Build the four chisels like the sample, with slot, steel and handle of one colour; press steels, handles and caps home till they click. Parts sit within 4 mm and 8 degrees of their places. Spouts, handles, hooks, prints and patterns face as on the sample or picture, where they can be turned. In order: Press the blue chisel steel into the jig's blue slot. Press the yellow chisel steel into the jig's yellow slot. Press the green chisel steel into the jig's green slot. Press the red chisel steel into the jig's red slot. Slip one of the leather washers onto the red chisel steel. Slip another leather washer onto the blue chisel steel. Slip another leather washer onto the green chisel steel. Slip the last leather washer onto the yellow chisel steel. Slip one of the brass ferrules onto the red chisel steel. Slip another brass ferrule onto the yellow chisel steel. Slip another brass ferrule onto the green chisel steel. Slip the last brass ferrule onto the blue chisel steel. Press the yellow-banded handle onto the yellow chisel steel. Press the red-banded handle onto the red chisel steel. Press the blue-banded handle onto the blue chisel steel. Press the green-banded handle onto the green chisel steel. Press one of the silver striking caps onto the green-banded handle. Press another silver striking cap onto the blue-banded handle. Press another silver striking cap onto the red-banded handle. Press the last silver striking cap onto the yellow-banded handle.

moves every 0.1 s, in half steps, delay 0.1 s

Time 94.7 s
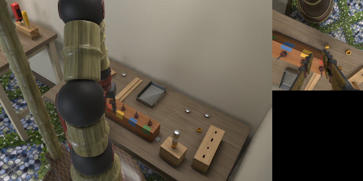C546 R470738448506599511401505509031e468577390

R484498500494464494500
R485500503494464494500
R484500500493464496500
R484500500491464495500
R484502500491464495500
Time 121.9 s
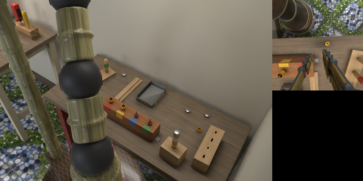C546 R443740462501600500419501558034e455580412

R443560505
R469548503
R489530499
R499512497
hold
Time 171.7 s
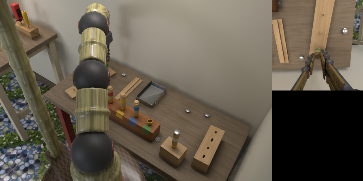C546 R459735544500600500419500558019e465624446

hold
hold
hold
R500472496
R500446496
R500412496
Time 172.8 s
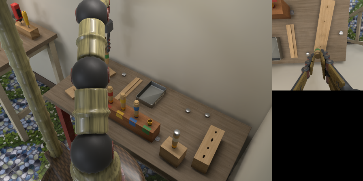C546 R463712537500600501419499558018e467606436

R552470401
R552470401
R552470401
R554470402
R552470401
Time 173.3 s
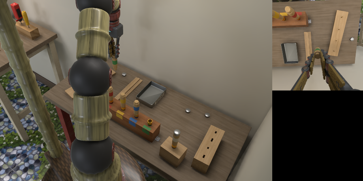C546 R478703509499600501419499558018e475581413

R552470401
R555470400
R554470402
R554468402
R554470402
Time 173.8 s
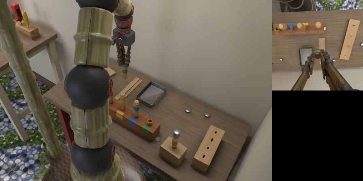C546 R492696483499600501419499558018e479569392

R554470402
R554470402
R552470401
R552470401
R555472400
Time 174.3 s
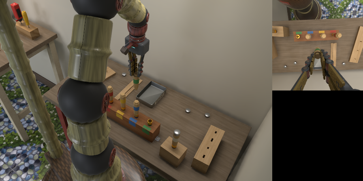C546 R506688457499600501419499558018e480561370

R554478402
R552498405e498488458
R546522416e503494479
R530558446e516506513
R514582474e525516541
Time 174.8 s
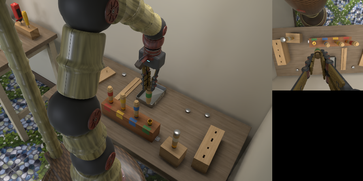C546 R519689433499600501419499558018e480559359

R505574491e527518547
R502550496e519514533
R500522496e510508519
Re504504509
hold
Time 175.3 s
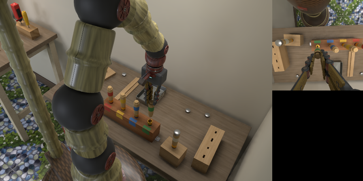C546 R521704432500600500419500558018e484561366

hold
hold
hold
R501498498
R501498498
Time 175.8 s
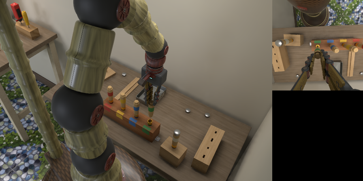C546 R521704432500600500419500558018e484561366

hold
hold
R499510497
R499524497499500502500
R499528497
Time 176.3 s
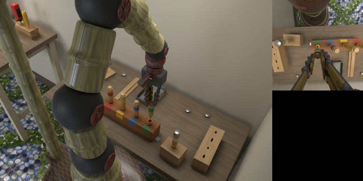C546 R521707432499600500419500558018e485562369

R501520498
R500520496
R498524495
R498528495
R499528497
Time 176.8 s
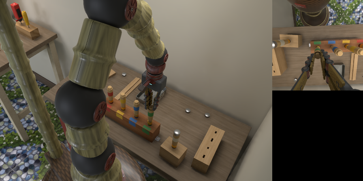C546 R521714432499600499419500558018e488565373

R499526497
R498520495
R497520494
hold
hold
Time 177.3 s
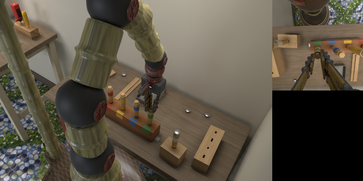C546 R521716432500600500419500558018e489566375

R499510497
R499500497500500500513
R501498498
hold
hold
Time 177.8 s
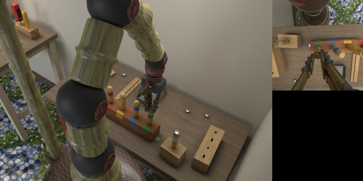C546 R521716432499600499419500558020e489566375

hold
hold
R498492495
R497474496
R501454498502500501507
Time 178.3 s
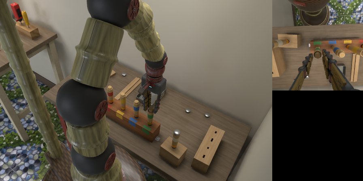C546 R521715432500600500419500558032e488565373

R514442503
R534446509
R559476521
R580512528
R588538530
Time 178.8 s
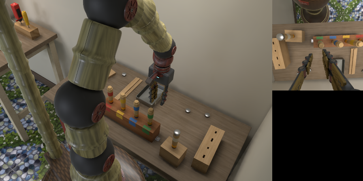C546 R532707436499600500419499558038e491565374

R588548530
R585552528
R583552527
R583552527
R585552528
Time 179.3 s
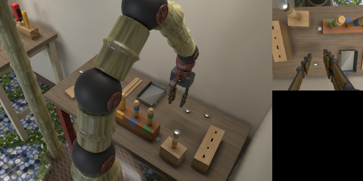C546 R556721445498600500419499558038e509577388

R587552529
R587554529
R587554529
R585554528
R587552529502500496500
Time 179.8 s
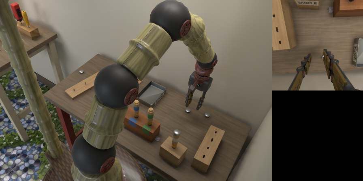C546 R579736453498600499419499558039e527593399

R584552530
R580554528
R572556523
R550546516
R527534508
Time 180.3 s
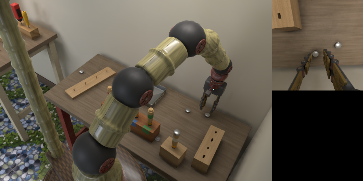C546 R599751460498600499419499558039e541612406

R510516503
hold
hold
hold
hold
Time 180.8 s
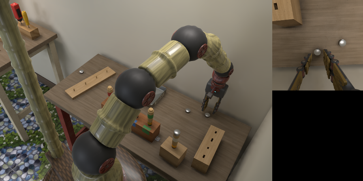C546 R600753461500600500419500558039e542614407

hold
R500514496
R498528495
R497536494
R499528497
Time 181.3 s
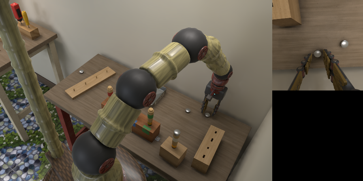C546 R600758461500600500419500558038e543618408

R498522495
R498514495
R499504497
hold
R501496498500500500462
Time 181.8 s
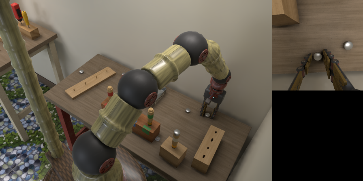C546 R600762460500600500419500558039e544620408

hold
R499496497
hold
hold
hold
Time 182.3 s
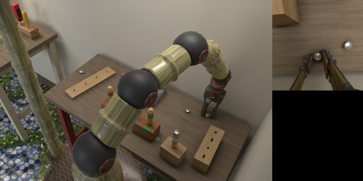C546 R600762460500600500419500558026e544620408

hold
hold
hold
hold
hold
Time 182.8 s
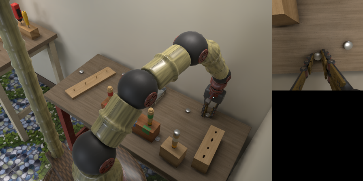C546 R600762460500600500419500558025e544620408

hold
hold
hold
R499494497
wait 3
R497474496
R492446493
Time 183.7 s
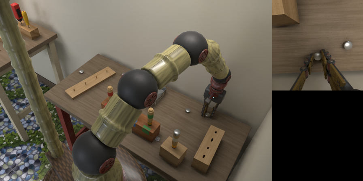C546 R600761460499600500419500558025e543619408

R476418489
R456408481500500500500
R438408475
R423418470
R413432466
